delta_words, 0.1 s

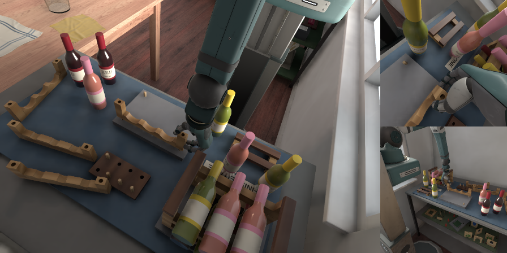R 51 528 334, -53 80 28, 70 60 -38, 36, tips 15 20 125, 24 70 126, 6 71 125. Base. Camera 1427, 11 81 58, 99 -13 0

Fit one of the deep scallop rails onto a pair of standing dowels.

R right 0 tipaway 0 open 1t500498500i500501500m500501500 B500500500
